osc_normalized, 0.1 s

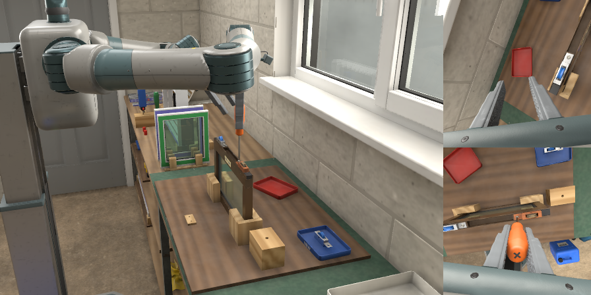R 545 -195 376, 0 0 -100, -32 -95 0, 27. L 597 68 356, 52 -17 -83, -78 -48 -39, 46. Base. Camera 122 -1388 782, 27 89 -36, 95 -30 -1

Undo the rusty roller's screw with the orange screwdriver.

[0.002, 0.000, -0.003, -0.009, -0.005, -0.291, 0.73, 0.000, 0.000, 0.000, 0.000, 0.000, 0.000, 0.29, 0.000, 0.000, 0.000]
